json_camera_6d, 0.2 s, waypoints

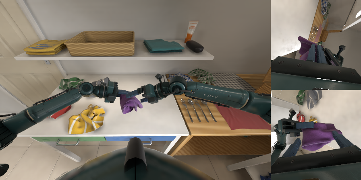R 4 43 497, -77 29 56, 63 28 72, 105. L -38 24 531, 91 12 39, 34 -74 -57, 7. Base. Head 0 43. Camera 1390, 0 -73 -68
{"right": {"position": [0.004, 0.043, 0.497], "rotation": [-0.054, -0.915, 0.400, 0.632, 0.278, 0.723], "gripper": 0.105}, "left": {"position": [-0.038, 0.024, 0.531], "rotation": [-0.224, -0.659, 0.718, 0.344, -0.742, -0.575], "gripper": 0.007}, "base": [0.000, 0.000, 0.000], "head": [0.000, 0.750]}

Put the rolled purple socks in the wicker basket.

{"right": {"position": [-0.007, 0.047, 0.504], "rotation": [-0.052, -0.915, 0.401, 0.633, 0.280, 0.722], "gripper": 0.105}, "left": {"position": [-0.038, 0.024, 0.531], "rotation": [-0.224, -0.660, 0.717, 0.341, -0.743, -0.576], "gripper": 0.004}, "base": [0.000, 0.000, 0.000], "head": [0.002, 0.748]}
